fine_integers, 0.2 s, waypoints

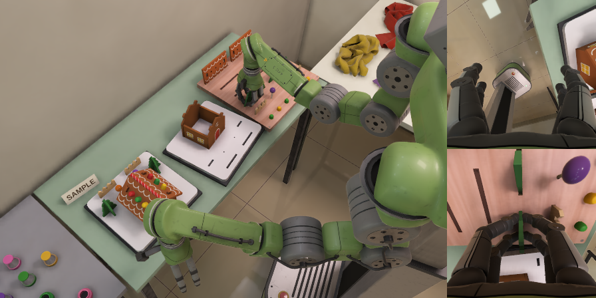R 513 -345 18, 1 0 -100, -96 29 0, 0, tips 18 -9 146, 18 7 147, -18 9 146, -18 -8 147. L 460 337 136, 0 0 -100, 74 -67 0, 126, tips 18 74 147, 18 -74 147, -18 -74 147, -18 74 147. Base. Camera 236 586 1100, 21 -52 -83, -92 -38 0
51313,-34460,1750,-18626,25239,-41,46,1839,-909,14627,1842,737,14664,-1842,883,14604,-1842,-762,14667,46012,33669,13557,28708,12705,-32,12610,1842,7400,14657,1842,-7407,14654,-1842,-7408,14654,-1842,7408,14653,0,0,0

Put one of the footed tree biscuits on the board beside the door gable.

51313,-34460,3250,-18682,25199,-81,0,1840,359,13958,1842,-1309,13581,-1842,-960,13656,-1842,1306,13593,46002,33641,13567,28786,12654,1,12610,1842,7400,14657,1842,-7409,14653,-1842,-7409,14653,-1842,7408,14653,-35,-64,-2
